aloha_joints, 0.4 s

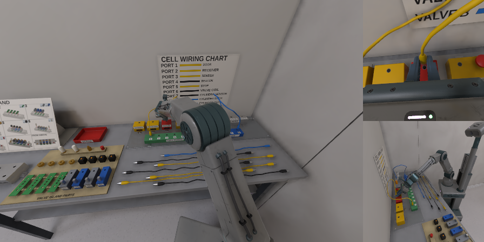R joints -45 35 -4 84 -44 22 59, 641 443 110, 70 25 -67, 33 -94 0, 13. Torso joints 374. Base. Head 14 37. Camera 8 172 579, 77 20 -61, 25 -97 0
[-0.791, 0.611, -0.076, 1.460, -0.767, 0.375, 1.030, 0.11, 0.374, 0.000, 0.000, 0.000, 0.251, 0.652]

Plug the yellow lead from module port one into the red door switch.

[-0.801, 0.616, -0.089, 1.468, -0.775, 0.365, 1.045, 0.00, 0.374, 0.000, 0.000, 0.000, 0.250, 0.653]
